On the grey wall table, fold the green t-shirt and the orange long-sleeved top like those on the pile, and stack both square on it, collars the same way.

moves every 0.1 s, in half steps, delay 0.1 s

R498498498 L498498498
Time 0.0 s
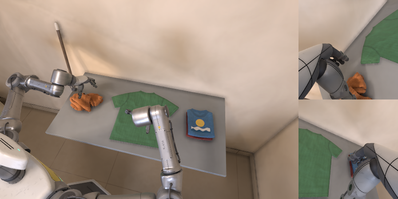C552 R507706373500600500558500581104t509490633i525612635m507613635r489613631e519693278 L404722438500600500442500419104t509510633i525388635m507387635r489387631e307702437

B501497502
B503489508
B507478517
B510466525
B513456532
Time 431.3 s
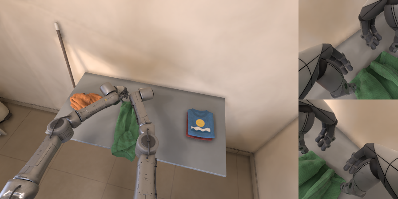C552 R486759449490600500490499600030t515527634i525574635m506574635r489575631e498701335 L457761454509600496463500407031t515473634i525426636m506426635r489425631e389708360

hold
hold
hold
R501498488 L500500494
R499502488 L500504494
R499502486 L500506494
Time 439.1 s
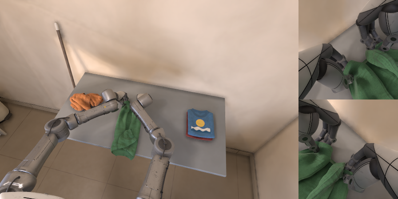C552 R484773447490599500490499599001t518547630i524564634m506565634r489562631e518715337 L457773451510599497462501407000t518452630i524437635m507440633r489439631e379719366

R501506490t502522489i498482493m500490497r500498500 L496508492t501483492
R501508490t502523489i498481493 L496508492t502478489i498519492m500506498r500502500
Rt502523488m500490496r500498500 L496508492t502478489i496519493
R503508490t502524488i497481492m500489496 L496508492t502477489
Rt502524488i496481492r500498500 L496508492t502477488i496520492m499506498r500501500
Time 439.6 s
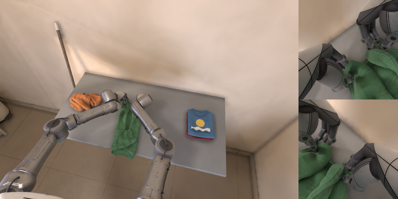C552 R484773446490599500490499599000t518547631i526563635m506565635r489560631e519716337 L457773450510599497462501407000t519451630i525437635m507441633r489441631e378719366

R500508492t502524488 Lt502476488i497521492r500502500
R500508494t502525488 Lt502476487i498522491m499507497
Rt502525488i498480492m500489496 Lt502476487
Rt502525488 Lt502476487r500501500
Rt502525487 L498508496t502476487m500507497r500501500
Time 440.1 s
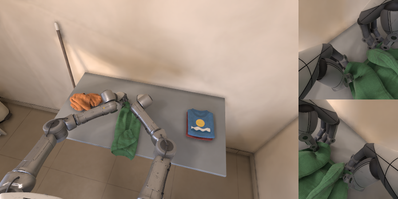C552 R484772446490599500490499599000t518547631i525563635m507564635r489558631e520716336 L456773450510599497462501407000t519450630i529439635m506442633r489443631e377719366

Rt503526486i497479491m499488495r500499500 Lt502476488
Rt503526486 Lt502476488i492519492
Rt503526486 Lt502476488r500501500
Rt503526486i492483492r500499500 Lt502476487i493520491
Rt503526487i492484493 Lt502476487i495522490
Rt503526487 Lt502476487i496523490m500507497
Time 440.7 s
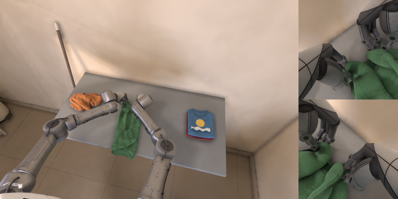C552 R484772446490599500490499599000t518548631i529560635m506563635r489557631e520716336 L457773450510599497462501407000t519449631i525438636m506443633r489444631e377719366

Rt503525487i496480492 Lt502476487r500501500
R500502498t503526486i495480491m500489495r500499500 L496502500t502476487
R500492500t503526486 L496494502t502477487
R500484500t503526486 L496484504t502477487
R500476500t503526486i498478490 L498474502t501481490i501520492m500505498
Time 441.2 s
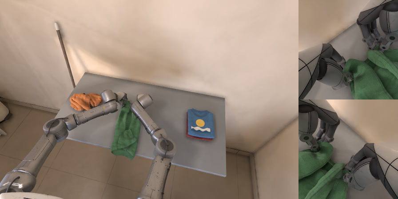C552 R484772446489599499490500599000t518548631i523562636m505561635r489556632e520716336 L457773450510599496462500407000t519448630i521439635m505444633r489445631e377719366

R500470498t502522489i499480492m501491496 L500470498t500488494i502516494m501503499
R500470494t501515494i499485494m501493498 L498472494t499495498i501512496m501501500
R498472494t500508497i497490496m501495498 L498474494t500494498
R498474494t500508497r500499500 L498474494t500494498
R498474494t500509497m500494498 L500474494t500494498
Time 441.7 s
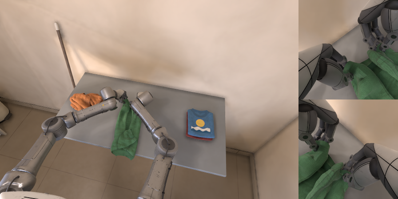C552 R484766446490599499490500599000t518548631i527561636m506561635r489556631e521713337 L456766450510599496463500407000t519449631i526440636m506444634r489446631e376716367

R500476494t500509497 L498474494t500494498
R498480494t500509497 L498480496t500494498
Rt500509496 L498490496t500494498r500501500
Rt500509496i497489496 Lt500494497
Rt500509496 Lt500494497
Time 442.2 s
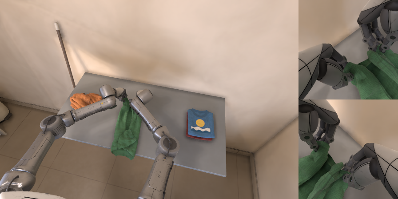C552 R484761445490599499490500599000t518548632i526561636m506561636r489555631e523710337 L456762450510599496462500407000t519448631i525439636m506444634r489446631e375714368

Rt500509496 Lt500494497m500502499
R499486490498500500500t500510496 L499486490498500502500t500494498
R497466478494500500500t500510496 L497464480494500504500t500494498
R496450470490500499500t500510496 L494448472492500504500t500494498
R494446468488500499500t501512496i497489496 L494444468490500503500t500492497i497512496m500502499
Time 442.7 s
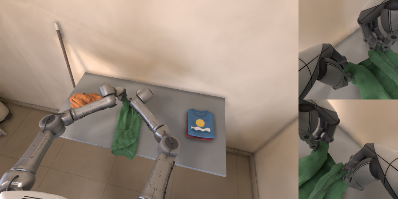C552 R484756442490599495490504599000t518547632i526561636m506560636r489555631e525707336 L456756447508599493463496407000t519448631i525439636m506444634r489446631e373711369

R494450466t501515494i497487495m500493497 L494450464492500504500t500489495i497514494m500503498e494468508
R494456458498500500500t501518492i496485494m500492496e531478490 L494456458498502502500t501485493i497516493m500505498
R495458452t502522489i496482492m500491495 L495458454t501482491i497519492m500506497
R493456450502500500500t503525487i496480491m499490494 L495458450502502498500t502479489i496520491m499507497
R493458450502500500500t503528485i496478490m499489494 L493456450t502476486i495522490m499508496
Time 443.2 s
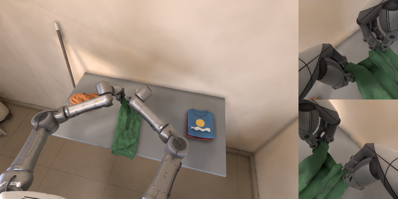C552 R483744431490599493490506599000t518548632i526561636m507561636r489555631e535702332 L455744436507599491462495408000t519448631i526440636m506444634r489447631e365706370

R493460450502500500500t503528485 L493458450502500500500t502475486
R493464444506500502500t503528485r500499500 L493464446504500498500t502476486
R494474438510500503500t503528485 L494474440508502494500t502476486i496522490
R494480432514500501500t503528485m500488494 L492480433512502495500t502476486
R492480431514500501500t503528485 L492480433514502495500t502476486r500501500
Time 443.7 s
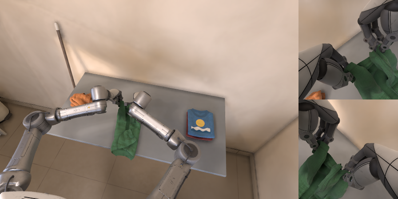C552 R481736419490599500491499600000t518549632i524561636m506561636r489554631e544702326 L453737423510599497461501408000t519448631i527441636m506444634r489447631e358706369

R492480431514500503500t503528485 L492480433514500493500t502476486e466508492
R492482431514500503500t503528485 L492482433512502493500t502476486m500508496e470508492
R492492431516502501500t503528485 L490492433514502493500t502476486
R492504431520502501500t503528485 L492504431516502493500t502475486
R492514431522500501500t503528485e531540454 L492512431519502491500t502475487
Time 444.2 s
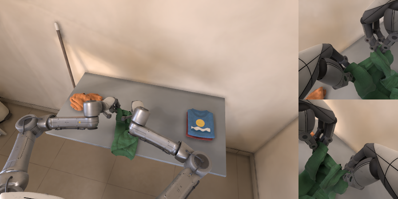C552 R479733400489598518492482598000t518549632i524561636m507561636r489554631e557708313 L451733405517598513461518410000t519448631i529442636m506444634r489447631e347711365

R492518431520500503500t503528485e527542453 L492516431519502491500t502475486
R492518429520502503500t503528485e521550453 L492518431519502491500t502475486
R492516429522502501500t503528485e517552453 L492518433521502491500t503475486
R494524436522500501500t503528485 L494524438521502491500t503475486
R493534442522500501500t503528485 L493534442519502491500t503475486
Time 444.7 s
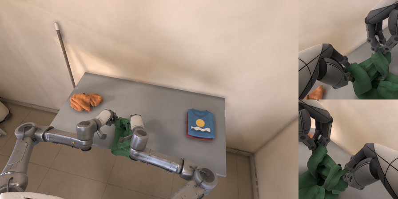C552 R478737383487592537494462592000t518549632i524561636m507561636r489554631e563721300 L450737389525592530462538416000t519448631i529442636m506444634r489447631e342724360

R493540446520502501500t503528485i497477490 L493540448518502493500t503475486
R493542448520502501500t503528485 L493542450520502493500t503475486e488558467
R493542448522500501500t503528485 L493542450521502491500t503475486e488556465
R493544448522500501500t503528485 L493542448519502489500t503475486e486558459
R493546450522502501500t503528485 L495544452519502489500t503475486e485558455
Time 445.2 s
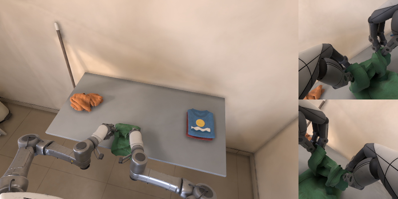C552 R477747371486584553495446584000t518549632i521563636m507560636r489554631e563736288 L448747377532584544464554424000t519448631i529442635m506444634r489447631e339736353

R495550456524502501500t503528485 L494550458521502491500t503475486e485556453
R494554460524502499500t503528485 L492554461523500491500t503475486e483554451
R496556462524500499500t503528485 L494554462521500489500t503475486e481548453
R496542470518500501500t503528485 L496540472515502491500t503475486e486532465
R497522484t503528485 L499518486508502496500t503475486
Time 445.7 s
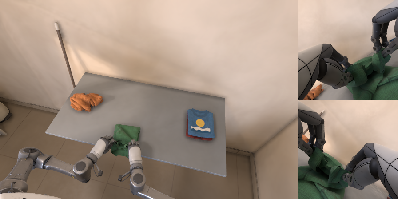C552 R476760360487570570497429570000t518549632i521563636m507560636r489554631e558755263 L447760366539570559470571436000t519448631i529442635m506444634r489447631e334753339

Rt502524488i500477491m499489495 Lt502478488i493518492m500508496
Rt501517492i501482493m499492496 Lt501486494i494514495m500505498
Rt500510496i502486495m500494497 Lt500493497i494509497m500503499
Rt500511496 L498498496t500492497r500501500
Rt500511496 Lt500492497i495510496m500504499
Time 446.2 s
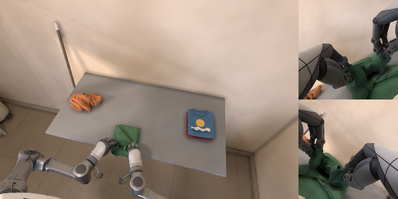C552 R476760360487569571497428570000t518548632i525562636m506560636r489554631e558756263 L447760366540570560469571437000t519448632i527442636m506444635r489447631e334753338

Rt501511496 Lt500491497
Rt501511496 Lt500491496i497512495
Rt501511496 Lt500491496
Rt501511496 Lt500491496
Rt501511496 Lt500491496
Rt501511496 Lt500491496
Rt501511496 Lt500491496
Rt501511496 Lt500491496
Rt501511496 Lt500490496
Rt501511496r500499500 Lt500490496
Rt501511496 Lt500490496
Rt501511496 Lt500490496
R499506490506500500500t501511496 L496506492504500496500t500490496
R499514482514500501500t501511496 L495514484510500495500t500490496
R497518476516502501500t501511496e490518459 L493518478514502493500t500490496
